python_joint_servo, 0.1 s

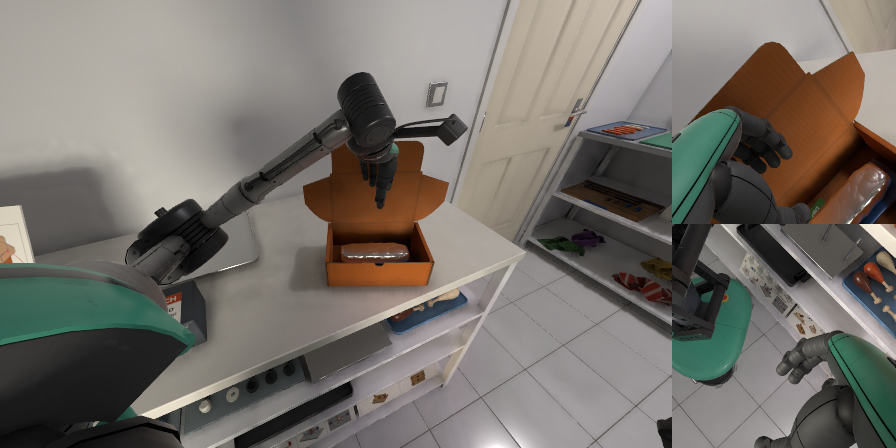R joints 40 68 -34 112 96 -99 -33, 347 -292 980, -36 -30 -88, 20 90 -39, 60, tips 15 9 124, 24 85 125, 6 85 125, -9 41 66, -22 39 59. L joints 65 45 -41 118 38 -104 58, 517 198 1126, 13 3 -99, -96 -24 -13, 44, tips 15 -17 125, 21 -76 125, 4 -76 125, -12 -77 122, -27 -79 109. Torso joints 300. Base. Head 32 33. Camera 106 48 1370, 67 44 -60, 52 -85 -4
right.servo_j([0.701, 1.188, -0.586, 1.948, 1.672, -1.720, -0.569])
right.gripper.move(0.060)
right.move_thumb(0.015, 0.009, 0.124)
right.move_index(0.024, 0.085, 0.125)
right.move_middle(0.006, 0.085, 0.125)
right.move_ring(-0.009, 0.041, 0.066)
right.move_little(-0.022, 0.039, 0.059)
left.servo_j([1.127, 0.783, -0.721, 2.064, 0.661, -1.818, 1.007])
left.gripper.move(0.044)
left.move_thumb(0.015, -0.017, 0.125)
left.move_index(0.021, -0.076, 0.125)
left.move_middle(0.004, -0.076, 0.125)
left.move_ring(-0.012, -0.077, 0.122)
left.move_little(-0.027, -0.079, 0.109)
torso.move(0.300)
base.move(0.000, 0.000, 0.000)
head.move(0.550, 0.579)

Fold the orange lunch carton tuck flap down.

right.servo_j([0.703, 1.186, -0.587, 1.946, 1.671, -1.723, -0.569])
right.move_thumb(0.015, 0.010, 0.124)
right.move_index(0.023, 0.085, 0.125)
right.move_middle(0.006, 0.085, 0.126)
right.move_little(-0.021, 0.039, 0.059)
left.servo_j([1.128, 0.783, -0.721, 2.062, 0.661, -1.818, 1.007])
left.gripper.move(0.043)
left.move_thumb(0.015, -0.018, 0.125)
base.move(0.005, -0.011, 0.074)
head.move(0.548, 0.581)
